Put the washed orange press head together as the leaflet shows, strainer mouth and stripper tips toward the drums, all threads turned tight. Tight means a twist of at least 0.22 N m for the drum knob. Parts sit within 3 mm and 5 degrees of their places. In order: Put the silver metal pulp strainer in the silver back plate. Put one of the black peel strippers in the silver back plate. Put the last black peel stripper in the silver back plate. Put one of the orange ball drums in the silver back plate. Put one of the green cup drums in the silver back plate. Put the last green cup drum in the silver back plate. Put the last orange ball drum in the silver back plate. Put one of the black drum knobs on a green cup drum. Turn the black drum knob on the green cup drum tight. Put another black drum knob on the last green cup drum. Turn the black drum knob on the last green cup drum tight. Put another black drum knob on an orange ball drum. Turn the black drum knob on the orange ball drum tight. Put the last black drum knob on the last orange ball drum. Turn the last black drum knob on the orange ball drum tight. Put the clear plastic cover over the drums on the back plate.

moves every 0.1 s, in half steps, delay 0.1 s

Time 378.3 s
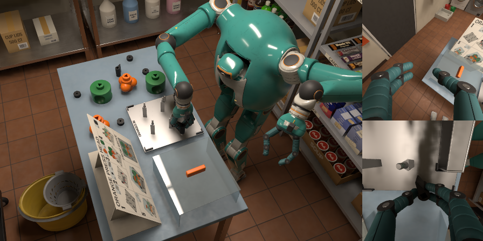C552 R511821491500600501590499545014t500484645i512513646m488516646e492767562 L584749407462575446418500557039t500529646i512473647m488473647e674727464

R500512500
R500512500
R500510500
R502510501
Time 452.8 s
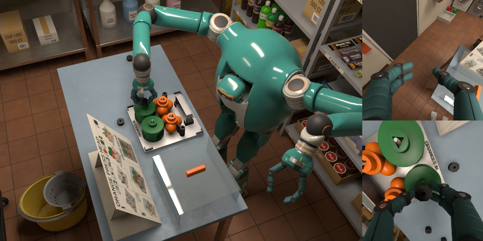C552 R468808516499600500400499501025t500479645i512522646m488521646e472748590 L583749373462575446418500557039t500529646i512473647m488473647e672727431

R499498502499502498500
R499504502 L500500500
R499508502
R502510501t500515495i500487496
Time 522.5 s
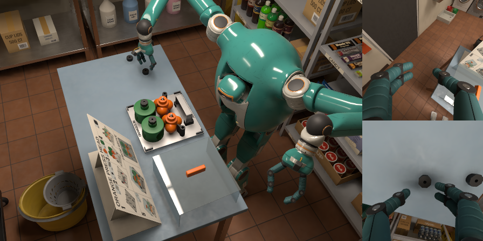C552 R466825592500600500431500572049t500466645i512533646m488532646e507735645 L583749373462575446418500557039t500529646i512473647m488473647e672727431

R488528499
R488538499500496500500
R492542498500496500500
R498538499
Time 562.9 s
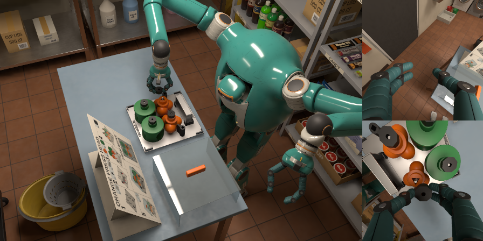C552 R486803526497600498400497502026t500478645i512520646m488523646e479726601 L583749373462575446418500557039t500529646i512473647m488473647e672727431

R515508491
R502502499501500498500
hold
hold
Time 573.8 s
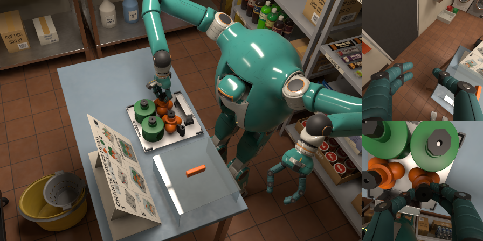C552 R489811524500600500444500583026t500479645i512522646m488523646e477727593 L583749373462575446418500557039t500529646i512473647m488473647e672727431

R500500500499610502500
R502500501500610500500e505488495
R502500501500610500500
R502500501502610501500
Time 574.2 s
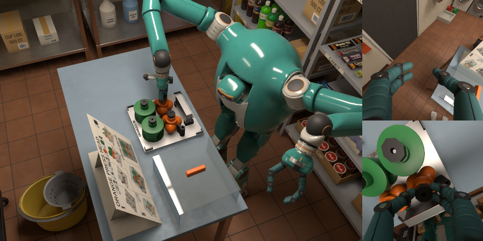C552 R488811524500600499522501598026t500479645i512522646m488523646e478725592 L583749373462575446418500557039t500529646i512473647m488473647e672727431

R502500501500608500500e503490497
R502500501499608502500
R504500501499608502500
R504500501500610500500e506486493
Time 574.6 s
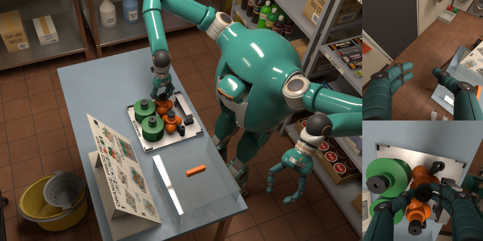C552 R488811524499600499586501551026t500479645i512522646m488522646e479723592 L583749373462575446418500557039t500529646i512473647m488473647e672727431

R502500499500610500500
R502500499500610500500
R502500499500610500500
R502500499500610500500e506488491
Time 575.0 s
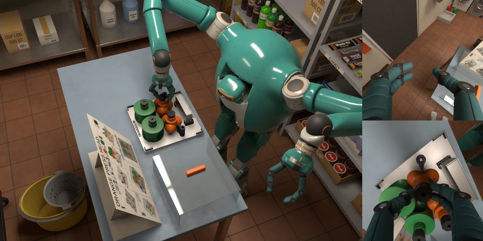C552 R488811524499600500596500473026t500479645i512521646m488522646e480720591 L583749374462575446418500557039t500529646i512473647m488473647e672727431

R502500499499602502500
R502500499499564502500
hold
hold
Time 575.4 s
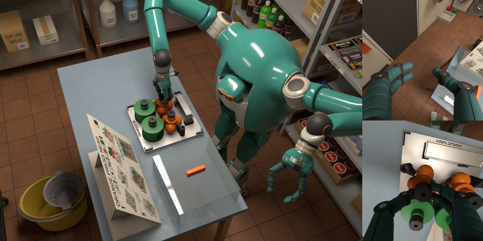C552 R489811525499600500558500418026t500479645i512521646m488522646e481718590 L583749373462575446418500557039t500529646i512473647m488473647e672727431

R501500498500500500500
hold
Rm500491497
Rt500509497i500494498m500493497
R501500498500502500500t500503499i500498499m500498499
Rt500499500i500501500m500501500
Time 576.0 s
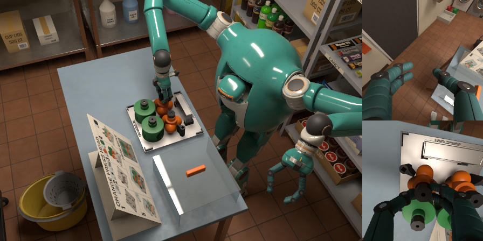C552 R488811525499600500556500417026t500478645i512521646m488522646e481718590 L583749374462575446418500557039t500529646i512473647m488473647e672727431

Rt500498500i500502500m500502500
R501500498500496500500t500497500i500504500m500504500
R501500498500488500500t500496500i500505500m500505500
R500500500501474498500t500495500i500505501
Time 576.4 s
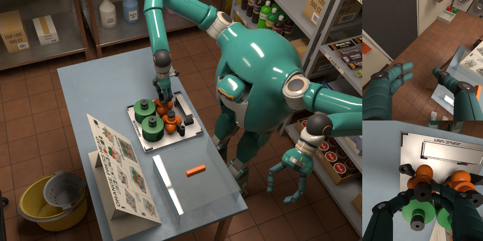C552 R489811524499600500556500417031t500475646i512523646m488524646e481718590 L583749373462575446418500557039t500529646i512473647m488473647e672727431

R500500500501440498500t500496500e498506501
R500502500500408500500i500502500
R500502500500392500500i500501500
R498500499501388498500e495512505
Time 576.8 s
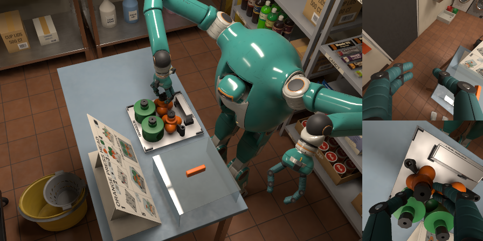C552 R489811524499600500585500448040t500470646i512528647m488528646e480719590 L583749373462575446418500557039t500529646i512473647m488473647e672727431

R498500499501388498500
R500500500501390498500e497506503
R502500501501390498500
R501498498498388499500
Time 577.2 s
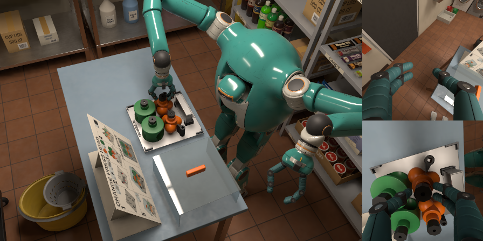C552 R488811524500600500596500527041t500470646i512528647m488528646e479722591 L583749373462575446418500557039t500529646i512473647m488473647e672727431

R500500500498388499500
R500502500500388500500e498506501
R501500498500388500500
R502500499501388498500
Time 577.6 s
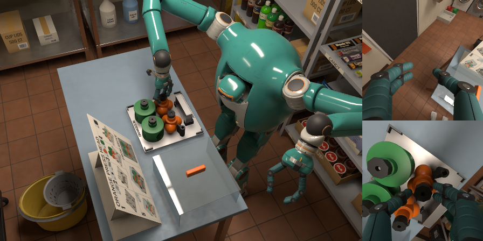C552 R489811524499600499544501590041t500470646i512528647m488528646e478724592 L583749374462575446418500557039t500529646i512473647m488473647e672727431

R502500501501388498500
R500500500500388500500e498506501
R500500500500390500500
R500500500501388498500
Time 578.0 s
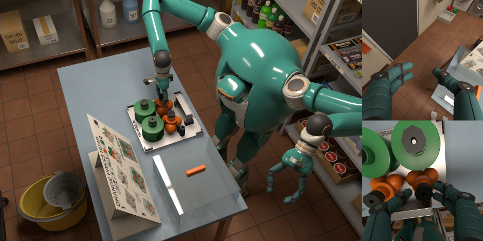C552 R489811524499600500463500593041t500470646i512528647m488528646e477726593 L583749373462575446418500557039t500529646i512473647m488473647e672727431

R499500502501388498500e499506504
R499500502500390500500
R502500501500388500500
R502502501501388498500e497508503
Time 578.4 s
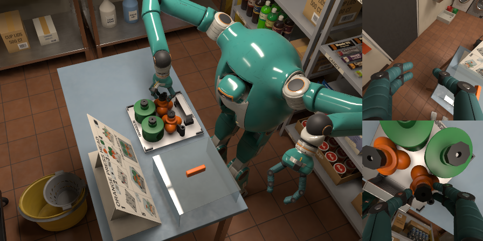C552 R489811524499600500407499536041t500470646i512528647m488528646e477728593 L583749373462575446418500557039t500529646i512473647m488473647e672727431

R500500500501388498500
R498498499501388498500
R499500502501390498500e497506503
R499500502501388498500
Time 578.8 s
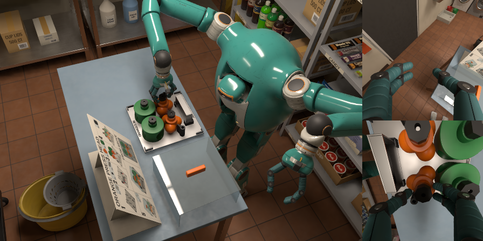C552 R489811524500600500411500455041t500470646i512528647m488528646e476730594 L583749373462575446418500557039t500529646i512473647m488473647e672727431

R500500500500388500500
R500500500498396499500e501502504
R500500500501434498500
R500500500500476500500
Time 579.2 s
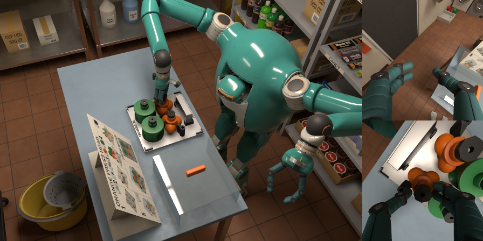C552 R489811524499600500471499404041t500470646i512528647m488528646e476731595 L583749373462575446418500557039t500529646i512473647m488473647e672727431

R500502500
hold
Rt500504500i500496500m500497501
R500500500500502500500t500505500i500495500m500496501
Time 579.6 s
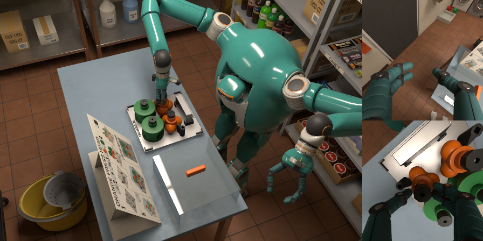C552 R489811524499600499482499402041t500470646i512528647m488528646e476731595 L583749373462575446418500557039t500529646i512473647m488473647e672727431

R500500500500506500500t500505500i500495500m500496500
R500500500500506500500t500505500i500495500m500494500
R500500500500506500500t500505500i500495500m500494500
R500500500500506500500t500502500i500499500m500499500
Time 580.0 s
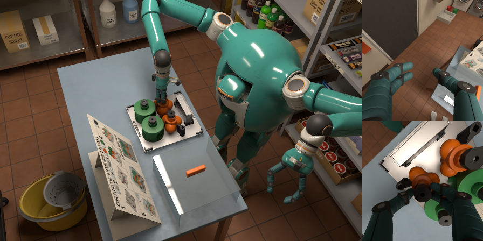C552 R489811524499600500478499402030t500476646i512522647m488523647e476731595 L583749373462575446418500557039t500529646i512473647m488473647e672727431

R500500500500508500500t500506498i500497499m500497499
R500500500500518500500t500511496i500493497m500493497
R500500500500536500500t500513495i500491497m500491497
R501500498500566500500
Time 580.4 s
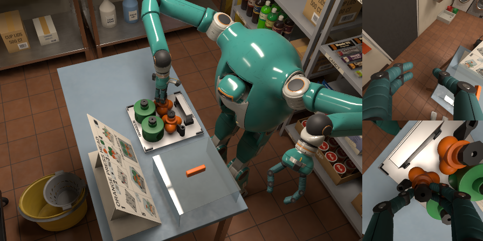C552 R489811524499600500468499405027t500477645i512521646m488522646e476731595 L583749373462575446418500557039t500529646i512473647m488473647e672727431

R501500498500592500500t500513495i500490497m500490497
R501500498500606500500t500513496e503490495
R501500498499610502500
R501498498499610502500
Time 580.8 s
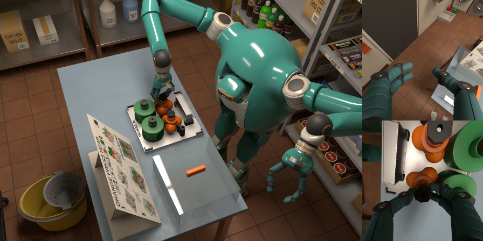C552 R489811524500600500415500447026t500478645i512521646m488521646e476730594 L583749374462575446418500557039t500529646i512473647m488473647e672727431

R501500498500608500500e501492496
R501500498500608500500
R501498498499610502500
R500498500499610502500e505490497
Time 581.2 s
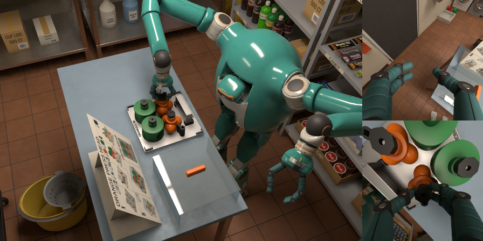C552 R489812524500600500403500525026t500478645i512521646m488521646e476729593 L583749373462575446418500557039t500529646i512473647m488473647e672727431

R500500500500610500500
R501500498500608500500
R500500500500608500500e503488495
R502500501499610502500
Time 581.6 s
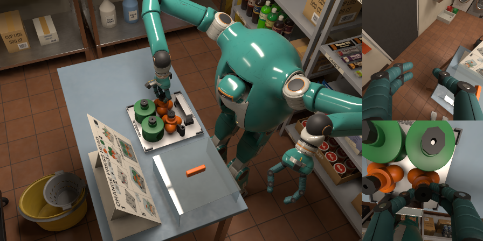C552 R489812524500600499452500588026t500478645i512521646m488521646e477727593 L583749373462575446418500557039t500529646i512473647m488473647e672727431

R502500501501610502500
R502500501500610500500
R502500501500610500500e505488495
R502500501500608500500
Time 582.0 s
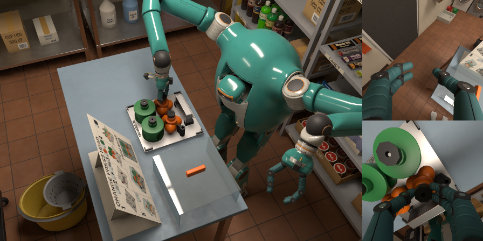C552 R488812524500600499531501595026t500478645i512521646m488521646e478725592 L583749373462575446418500557039t500529646i512473647m488473647e672727431

R502500499500608500500
R502500499500610500500e504490493
R502500501500610500500
R502500499501610502500
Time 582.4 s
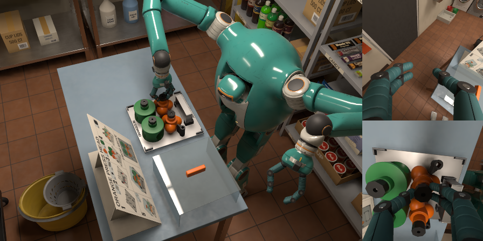C552 R488812524500600499590501543026t500478645i512521646m488521646e479723592 L583749374462575446418500557039t500529646i512473647m488473647e672727431

R502500499502608501500e504486493
R502500499500608500500
R502500499499610502500
R502500499499610502500
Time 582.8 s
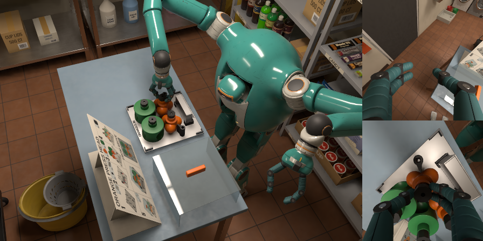C552 R488812524500600500593500464026t500478645i512521646m488521646e480720591 L583749374462575446418500557039t500529646i512473647m488473647e672727431

R501500498500602500500e505488495
R501500498500564500500
hold
hold
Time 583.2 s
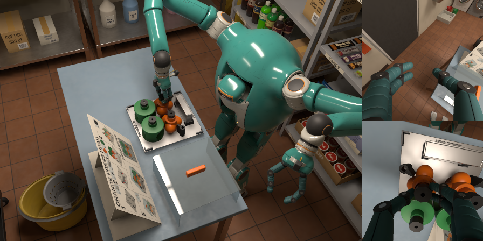C552 R489812524500600500557500418026t500478645i512521646m488521646e481718590 L583749374462575446418500557039t500529646i512473647m488473647e672727431

hold
R501500498500502500500t500510497i500493498m500493498
R501500498500504500500t500503499i500497499m500498499
R501500498500500500500t500499500i500501500m500501500
R500500500500494500500t500498500i500502500m500502500
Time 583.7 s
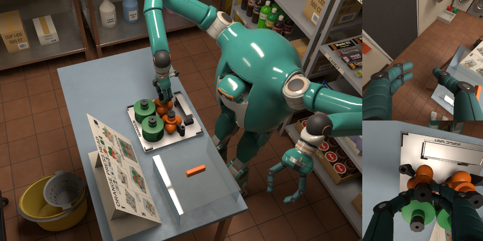C552 R489812524500600500556500417027t500477646i512521646m488521646e481718589 L583749373462575446418500557039t500529646i512473647m488473647e672727431

R500500500500488500500t500497500i500504500m500504500
R500500500500474500500t500496500i500505500m500505500
R500500500500440500500t500495500i500505500m500505500
R500500500500408500500t500497500e497508505
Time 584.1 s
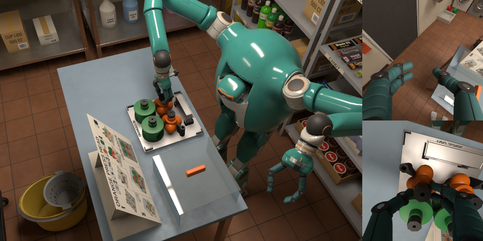C552 R489812524499600500564500424034t500473646i512525646m488525646e480719590 L583749373462575446418500557039t500529646i512473647m488473647e672727431

R498500499501392498500
R498500499501388498500
R500502500501388498500i500501500e495510503
R501500498501390498500
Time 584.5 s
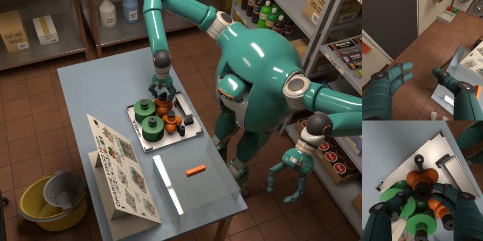C552 R488812524499600500599501488040t500470646i512528646m488528646e479721591 L583749373462575446418500557039t500529646i512473647m488473647e672727431

R501498498498390499500
R500500500498388499500e497510505
R502502501501388498500
R501500498501388498500
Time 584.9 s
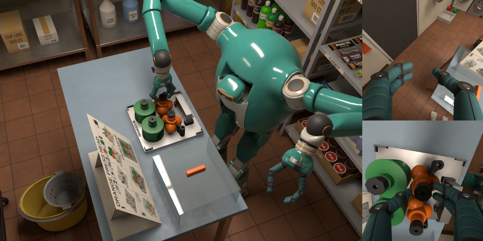C552 R489812524499600499576501565041t500470646i512528646m488528646e478723592 L583749373462575446418500557039t500529646i512473647m488473647e672727431

R501498498500388500500e497508503
R500500500500388500500
R502500501500388500500e498508501
R502502501501388498500
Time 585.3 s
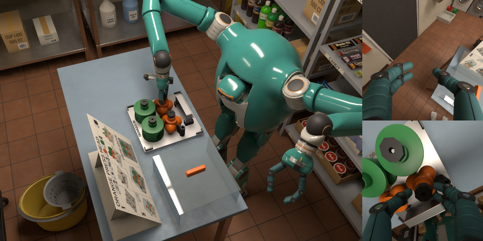C552 R489811524499600500503500600041t500470646i512528646m488528646e477726592 L583749373462575446418500557039t500529646i512473647m488473647e672727431

R500500500501388498500e497508503
R499500502501390498500
R500500500500390500500e499504504
R500500500498388499500
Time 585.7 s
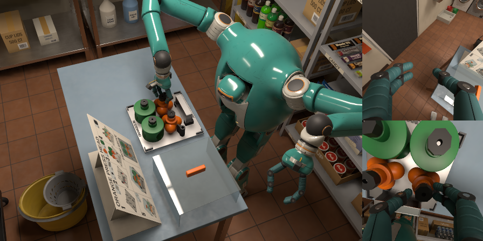C552 R489812524500600500428500570041t500470646i512528646m488528646e477728593 L583749373462575446418500557039t500529646i512473647m488473647e672727431

R500500500501388498500
R501502502501388498500e498506501
R499500502501388498500
R500498500500388500500
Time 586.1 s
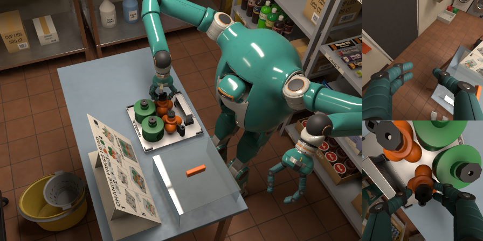C552 R489812524500600500400500494041t500470646i512528646m488528646e476729593 L583749373462575446418500557039t500529646i512473647m488473647e672727431

R500498500500388500500e499506504
R500500500501388498500
R500502500501388498500
R499502502501396498500e498506501
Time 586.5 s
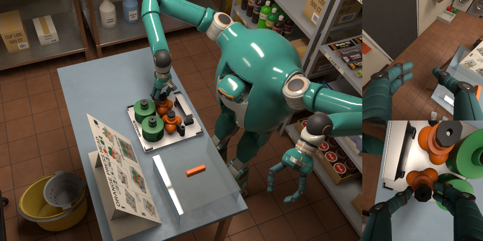C552 R489811524499600500438499422041t500470646i512528646m488528646e476731594 L583749374462575446418500557039t500529646i512473647m488473647e672727431

R498500501500434500500
hold
hold
hold
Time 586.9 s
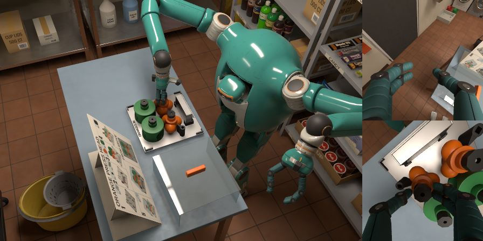C552 R489812524499600500483500401041t500470646i512528646m488528646e476732595 L583749373462575446418500557039t500529646i512473647m488473647e672727431

R500500500500502500500t500505499i500496500m500496500
R500500500500504500500t500512499i500488500m500489500
R500500500500506500500t500512500m500489500
R502500501500506500500t500503500i500498500m500498500
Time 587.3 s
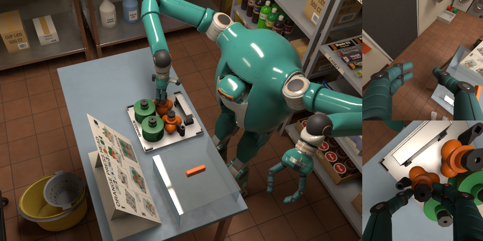C552 R489812524499600500481500402033t500475645i512525646m488524646e476732595 L583749373462575446418500557039t500529646i512473647m488473647e672727431

R501500498500506500500t500511495i500494497m500494497
R501502498500508500500t500522490i500485494m500485494
R501500498500518500500t500527487i500480492m500480492
R501500498500536500500
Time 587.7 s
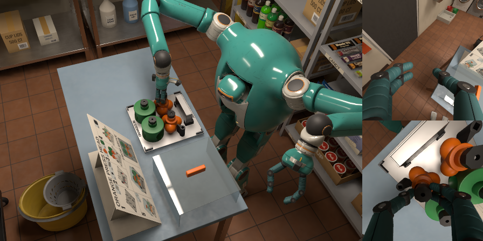C552 R489812525499600500476500403026t500478645i512521646m488521646e476732594 L583749374462575446418500557039t500529646i512473647m488473647e672727431

R501500498500564500500t500528487i500479492m500479492
R501498498500590500500e503490497
R501498498499604502500
R501498498499606502500
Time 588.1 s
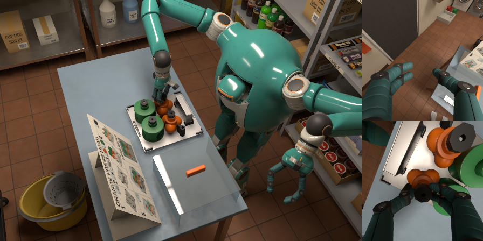C552 R489812525500600500437500423025t500479645i512521646m488520646e476731594 L583749374462575446418500557039t500529646i512473647m488473647e672727431

R501498498499604502500e503492497
R501500498500604500500
R501500498500604500500
R501498498499606502500e503488497
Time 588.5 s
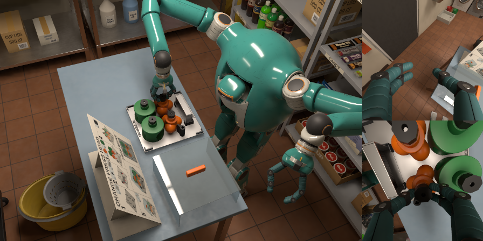C552 R489812524500600500401500490025t500479645i512521646m488521646e476729594 L583749374462575446418500557039t500529646i512473647m488473647e672727431

R501498498499606502500
R500500500499606502500
R500500500500604500500e505488497
R500500500500604500500
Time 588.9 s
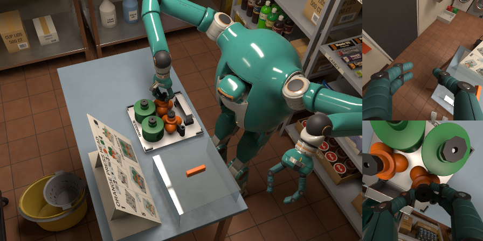C552 R489812524499600500423500563025t500479644i512521646m488521646e477728593 L583749373462575446418500557039t500529646i512473647m488473647e672727431

R500500500500606500500
R500500500499606502500
R500500500501604502500e503486495
R502500501500604500500
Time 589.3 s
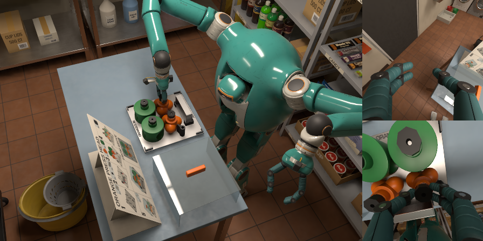C552 R489812524499600499490501599025t500479644i512521646m488521646e477726593 L583749373462575446418500557039t500529646i512473647m488473647e672727431

R502500501500606500500
R502500501500606500500
R502500501500606500500e505486495
R502500501500606500500
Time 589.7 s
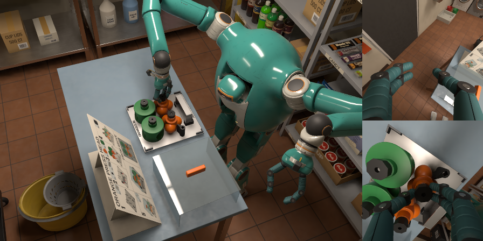C552 R488812524500600500562501578025t500479645i512521646m488521646e478724592 L583749373462575446418500557039t500529646i512473647m488473647e672727431

R502500501501604502500
R502500501501600502500
R502500499500580500500
R502500499500560500500
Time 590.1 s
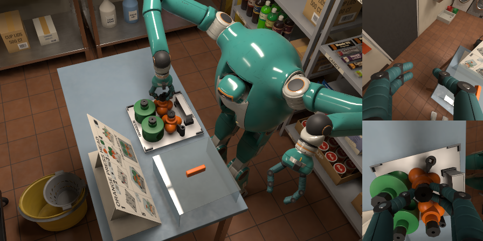C552 R488812524499600500599501513025t500479645i512521646m488521646e479722591 L583749373462575446418500557039t500529646i512473647m488473647e672727431

R502500499500550500500e503490497
R502500499500546500500
R504500501500530500500
hold
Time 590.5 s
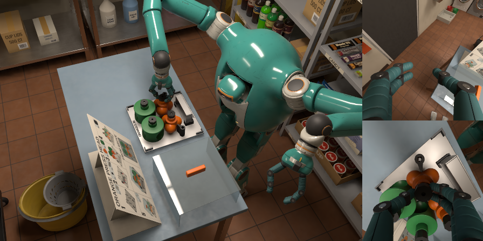C552 R488812524500600500597500474025t500479645i512521646m488520646e479721590 L583749373462575446418500557039t500529646i512473647m488473647e672727431

hold
Rt500521491i500483494m500484494 L485510517502502492500
Rt500507498i500494499m500495499 L464524534504502485500
Rt500499500i500501500m500501500 L446536548505506481500
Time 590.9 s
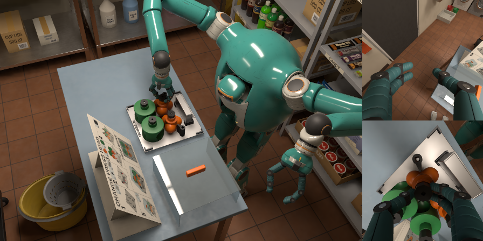C552 R488812524500600499595500470025t500479645i512521646m488520646e479721590 L582750375463576446418502558039t500529646i512473647m488473647e671727430

Rt500498500i500502500m500503500 L435540558505510483500
R503498503t500498500i500504500m500504500 L432542563505514487500
R501492502500500500500t500497500i500504500m500505500 L431544565504516491500
R498472501497498503500t500496500i500504500m500505500 L434544563502518494500
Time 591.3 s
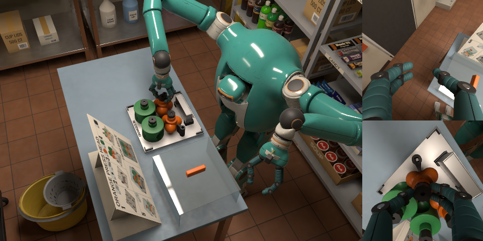C552 R488812524500600500595500469031t500475645i512523646m488522646e479721590 L569758387469582452423509564039t500529646i512473647m488473647e658733418

R491454502496492509500t500496500i500503500m500505500 L434546563501520496500
R467452508488474522500 L434546563502520499500e444520475
R440464515483458533500t500499500 L434548563502522501500
R428472522486450538500i500501500 L432546563501522502500
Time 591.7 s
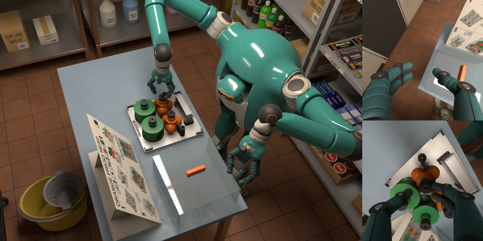C552 R485804525492600495597507477040t500471645i512527646m488528646e482718597 L554768400466584457433511574039t500529646i512473647m488473647e645739411

R427480524494446540500 L432548563503522503500
R431484525500444539500 L434550561506520502500
R434486530507444537500e519512553 L437550558506520502500
R437486535516444535500 L438552556508518502500
